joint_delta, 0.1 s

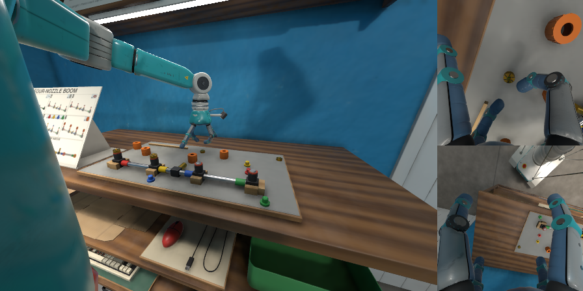R joints 123 34 -79 78 123 -98 -18, 418 -21 360, 0 0 -100, 0 100 0, 126, tips 0 -73 123, 72 0 123, 0 72 123, -72 0 123. L joints 64 83 -74 86 -84 75 -63, 462 512 58, -1 1 -100, 19 -98 -1, 29, tips 0 21 111, 94 0 111, 0 -21 111, -96 0 109. Torso joints 419. Base. Head 47 19. Camera 141 68 234, 64 69 -33, 73 -68 0

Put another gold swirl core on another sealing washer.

R500499500499500500500500 L497496499497495494497499t500499500i503500497m500500500r500500500 B500500500
